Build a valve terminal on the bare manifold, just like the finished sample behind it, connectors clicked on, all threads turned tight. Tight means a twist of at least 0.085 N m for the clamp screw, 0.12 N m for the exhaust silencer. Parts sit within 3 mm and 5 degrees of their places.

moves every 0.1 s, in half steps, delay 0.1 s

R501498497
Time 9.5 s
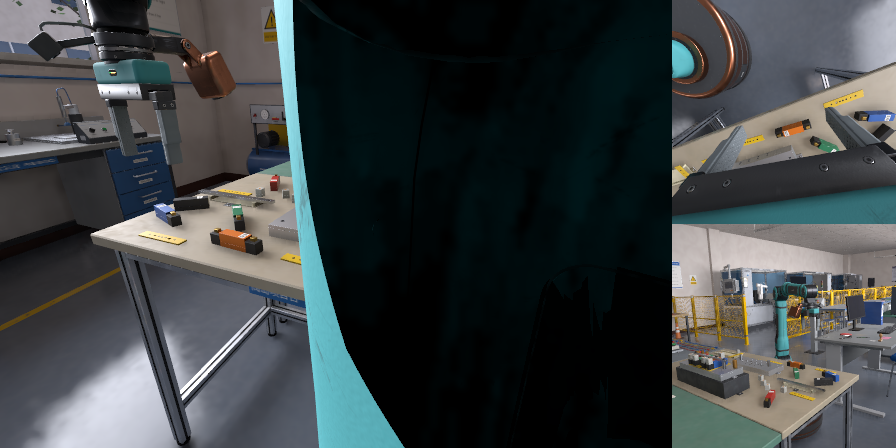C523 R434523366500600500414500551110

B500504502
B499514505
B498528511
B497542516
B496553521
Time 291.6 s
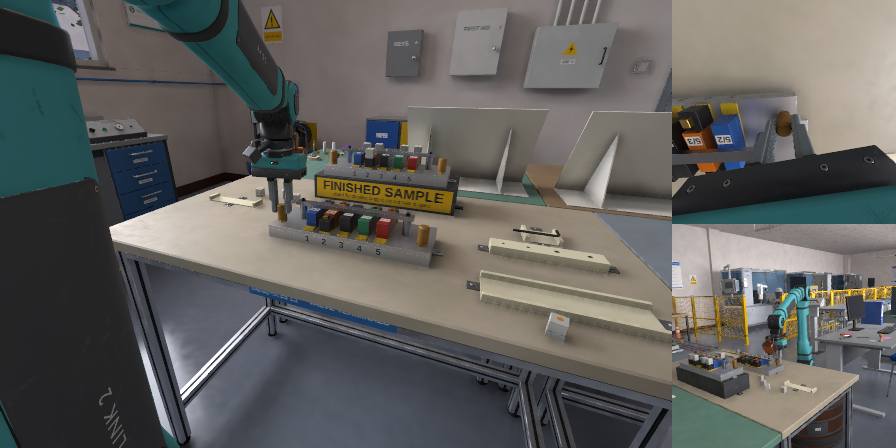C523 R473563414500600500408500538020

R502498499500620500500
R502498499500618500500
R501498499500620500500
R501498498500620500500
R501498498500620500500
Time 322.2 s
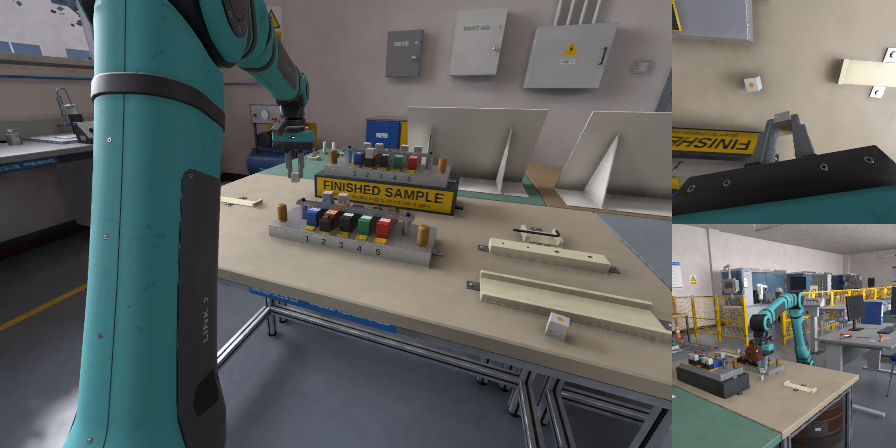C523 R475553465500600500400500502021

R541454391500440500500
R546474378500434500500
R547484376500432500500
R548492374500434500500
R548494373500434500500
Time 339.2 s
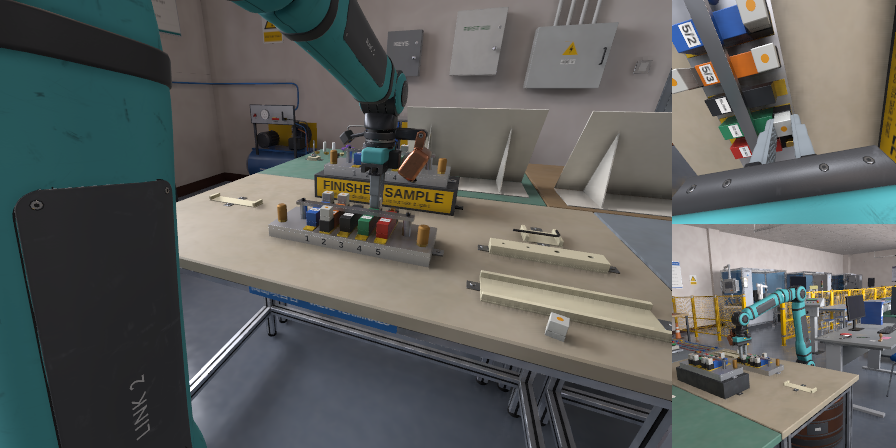C523 R527558415500600500536500593021

R499492498500500500507
R499494498
hold
R499486498
R499460498
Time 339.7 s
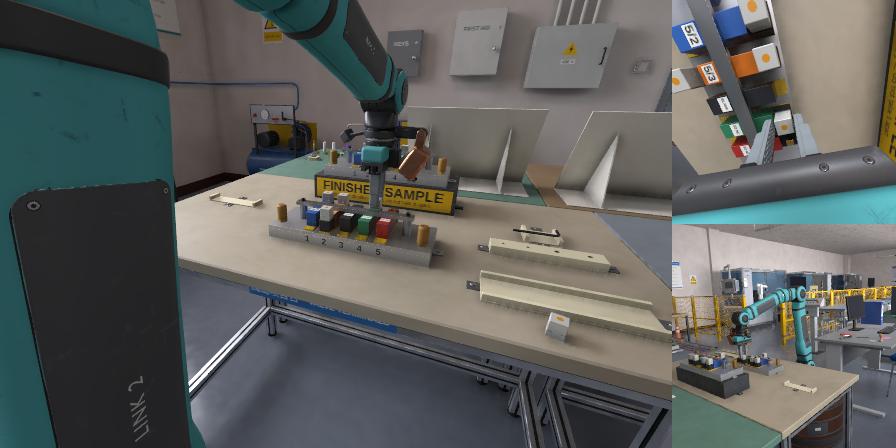C523 R527558415500600500536500593028

R503438492500502500500
R511432479
R529444454500504500500
R551462422500506500500
R568480395500510500500
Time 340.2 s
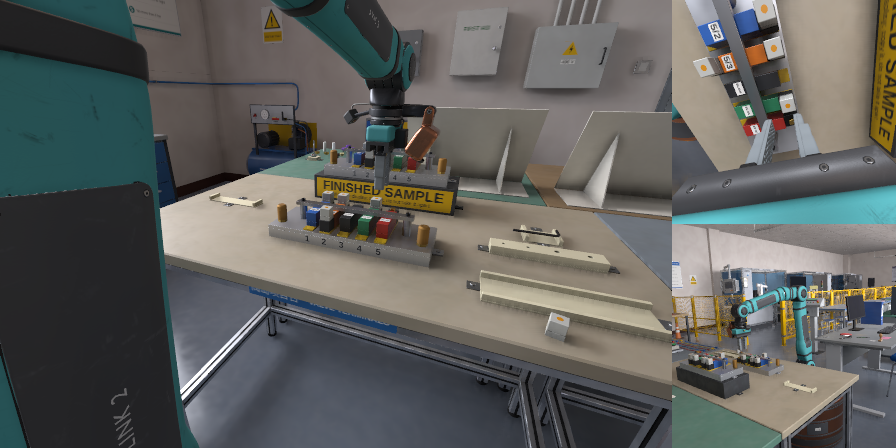C523 R532546409500600500538500592028

R575492382500512500500
R578496379500512500511
R578498378499512498500
R579500378497512499500
R579502377497512499500
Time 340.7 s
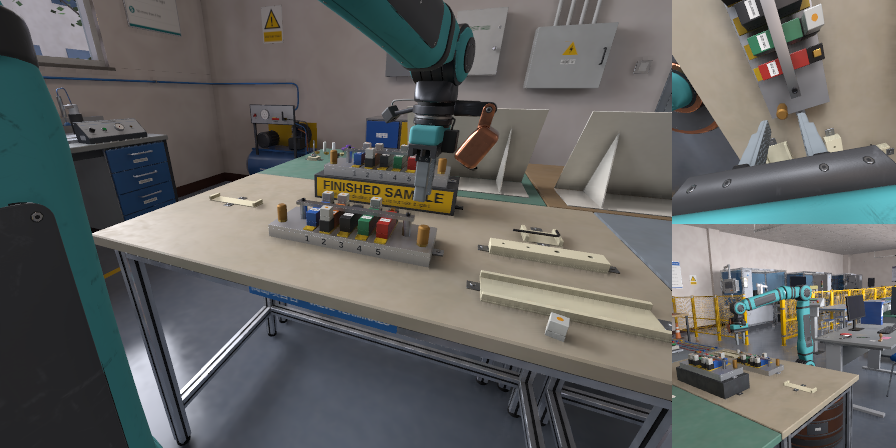C523 R549545382499600501547500588039

R580506377497512499500
R579508379499512498500
R577512377499512498500
R577518379499512498500
R576530381499512498500
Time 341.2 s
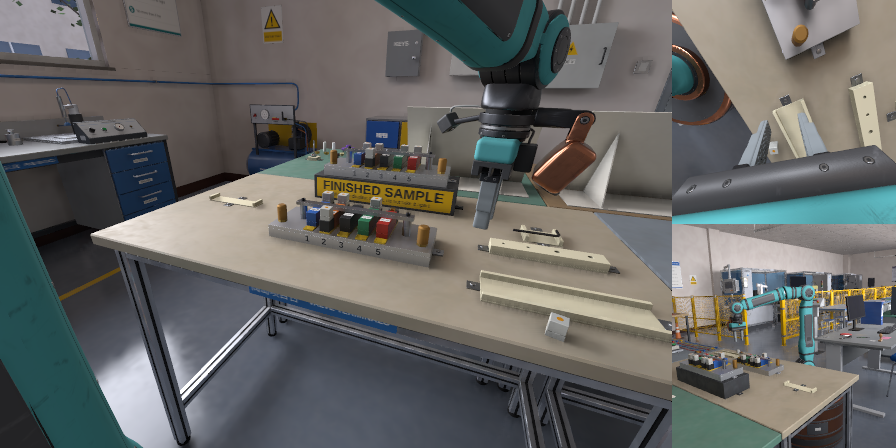C523 R567547356499600501555500584039

R575540384499512498500
R569554395499512498500
R555568412497510500500
R538574437
R522568463498504497500
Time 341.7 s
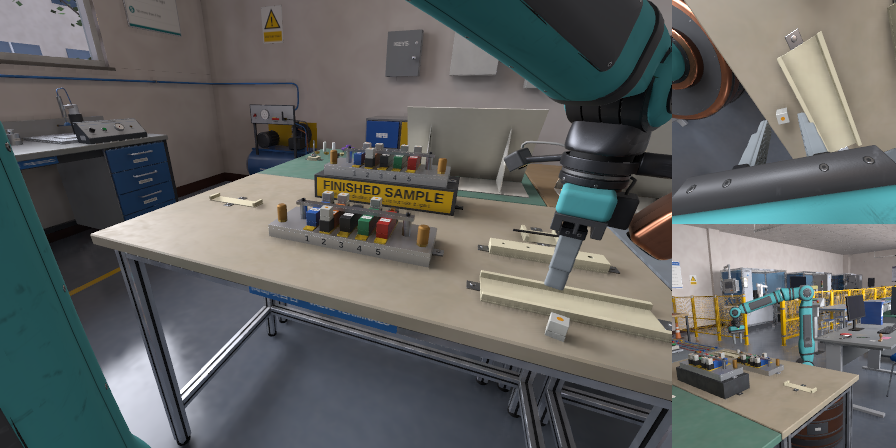C523 R581560334498600501561500579039

R509548483
R501524494
hold
R499500498
hold
hold
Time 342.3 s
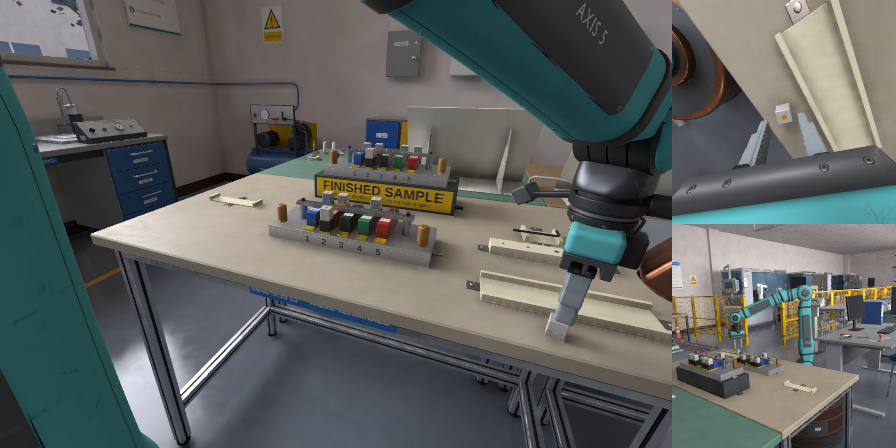C523 R582566332500600500562500578039

hold
hold
R496498501
hold
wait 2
R497510502500496500500
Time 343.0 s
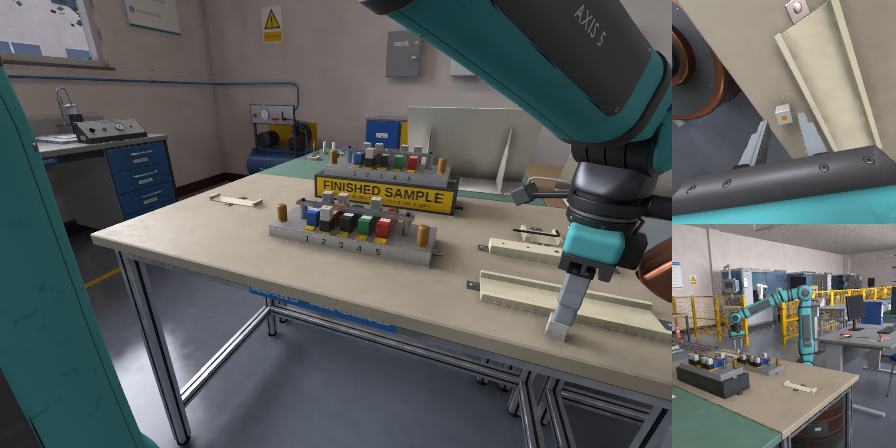C523 R582567332500600500562500578039

R495522504500494500500
R495532504500494500500
R497528500
R499520498
R499512498
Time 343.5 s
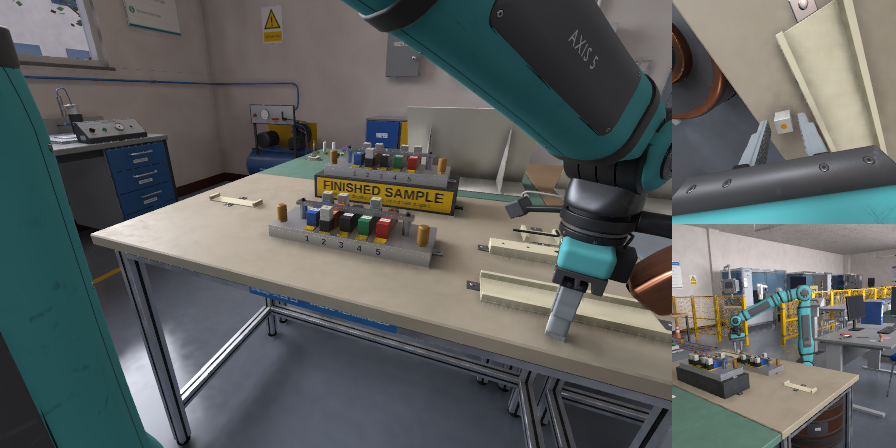C523 R582572333500600500560500580039

hold
R497500500500500500461
R497498500
hold
hold
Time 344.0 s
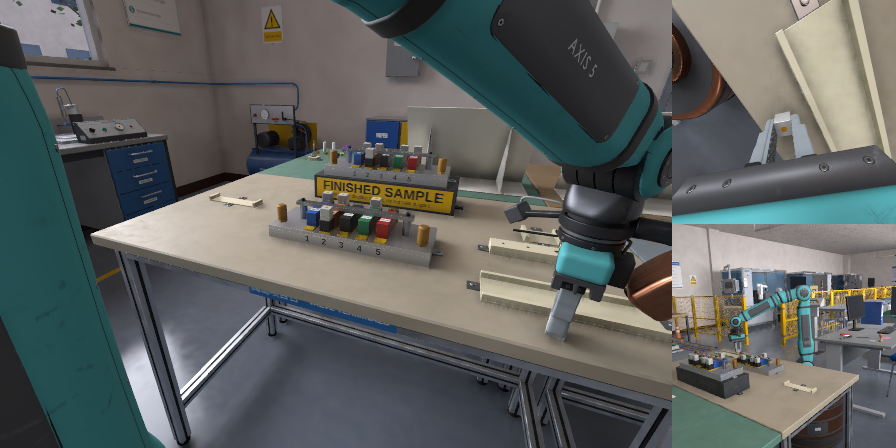C523 R582573333500600500560500580021

R499494498
R499474498
R497446500
R497414500500496500500
R494394505500488500500
R481396529500474500500
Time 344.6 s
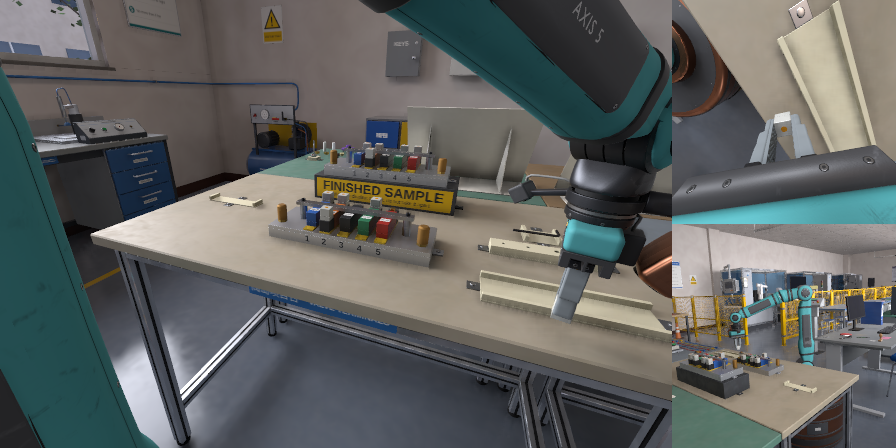C523 R582561333500600500558500582021

R464412557500458500500
R448440589500440500500
R437460605501428502500
R432476614501422502500
R431486619502420501500
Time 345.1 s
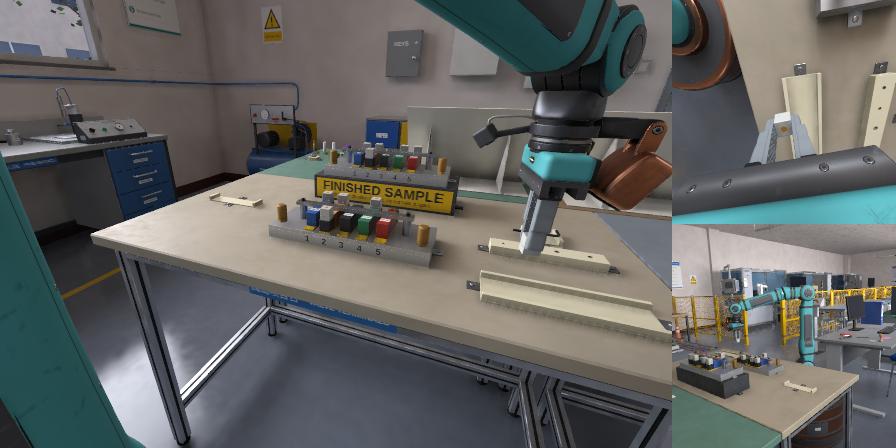C523 R571547351500600499517501599021

R429494619502420502500
R429498619502420502500
R428500620502420502500
R428500620502420500500
R427500621502420501500
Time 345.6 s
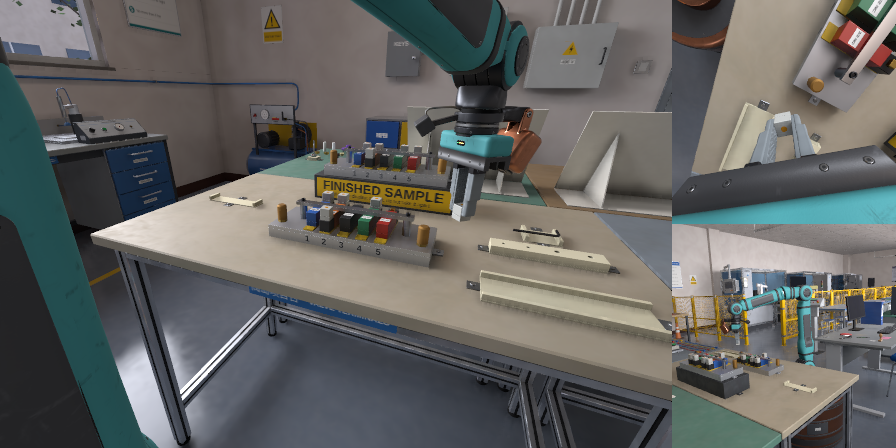C523 R556547378500600499456501590021

R429498619502420501500
R429502619502420501500
R432506618502424501500
R437516606501436501500
R448526589501450502500
